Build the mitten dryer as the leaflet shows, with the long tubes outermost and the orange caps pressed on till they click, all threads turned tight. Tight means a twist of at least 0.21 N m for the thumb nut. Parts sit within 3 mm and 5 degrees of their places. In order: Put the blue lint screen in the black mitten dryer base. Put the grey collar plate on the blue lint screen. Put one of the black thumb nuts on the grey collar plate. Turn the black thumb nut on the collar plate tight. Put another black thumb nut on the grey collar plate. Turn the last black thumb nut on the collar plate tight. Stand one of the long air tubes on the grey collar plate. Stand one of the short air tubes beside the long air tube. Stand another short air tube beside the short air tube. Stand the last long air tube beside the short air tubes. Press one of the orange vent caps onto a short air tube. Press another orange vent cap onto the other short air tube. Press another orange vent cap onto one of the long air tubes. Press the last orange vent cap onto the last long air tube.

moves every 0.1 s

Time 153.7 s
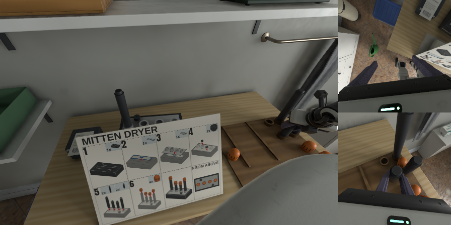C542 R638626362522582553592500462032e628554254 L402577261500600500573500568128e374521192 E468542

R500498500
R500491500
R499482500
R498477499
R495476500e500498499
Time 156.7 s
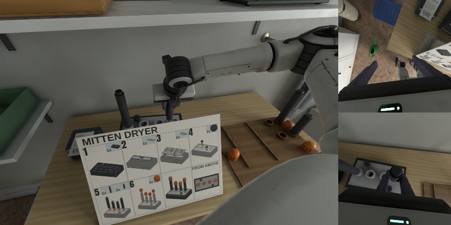C542 R499597367492584553599500516032e579528329 L402577261500600500573500568128e374521192 E468542

R445500494502492501500e456495511
R446499495502493501500
R451499495502493501500
R463505496501494501500
R477510498501496501500
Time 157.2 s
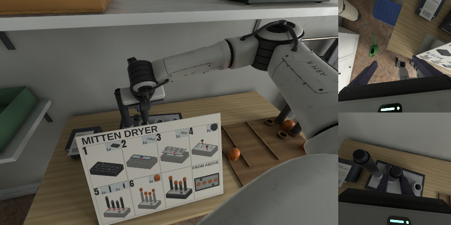C542 R471598364484582554596500529032e556527333 L402576261500600500573500568128e374520192 E468542

R490509499
R498506500
R500503500
R500501500
hold
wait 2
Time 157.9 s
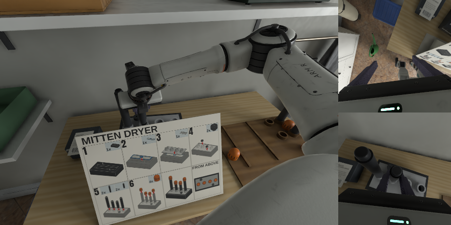C542 R469600364483582555595500530032e554529333 L402576261500600500573500568128e374520192 E468542

R500504500
R501508500501500499500
R501512500
R500513500
R500514500
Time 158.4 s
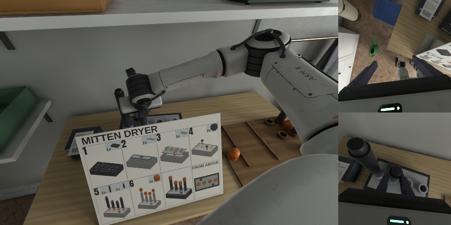C542 R470606364484582555595499530032e553531334 L402576261500600500573500568128e374520192 E468542

R500513500
R500509500
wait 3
R501502500500500500520
hold
hold
